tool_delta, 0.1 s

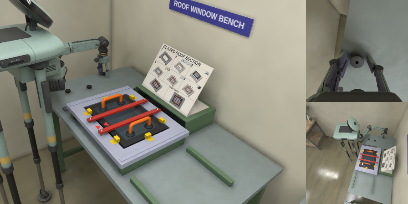R -303 932 1850, 0 100 0, 81 0 -59, 56. Base. Camera 953, 5 53 85, 100 -8 0

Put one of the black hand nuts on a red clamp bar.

R499501500500500500470
